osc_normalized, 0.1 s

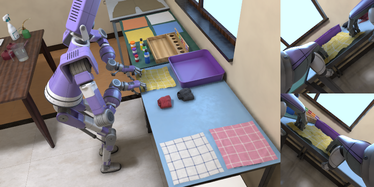R 391 -21 763, 40 7 -92, 90 17 40, 46, tips 15 18 124, 21 78 125, 4 79 125, -13 77 122. L 391 143 762, 40 -7 -92, -90 16 -40, 47, tips 15 -18 124, 21 -79 125, 4 -80 125, -13 -78 121. Base. Camera 278 -1318 1876, 6 75 -66, 97 -20 -13

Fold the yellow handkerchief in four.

[-0.014, 0.000, 0.003, 0.000, 0.000, 0.000, 0.08, 0.000, -0.007, 0.001, 0.000, 0.000, 0.000, 0.000, 0.000, 0.000, 0.000, 0.000, 0.000, -0.015, -0.003, 0.002, 0.000, 0.000, 0.000, 0.08, 0.000, 0.000, 0.000, 0.000, 0.000, 0.000, 0.000, 0.000, 0.000, 0.000, 0.000, 0.000, 0.000, 0.000, 0.000]
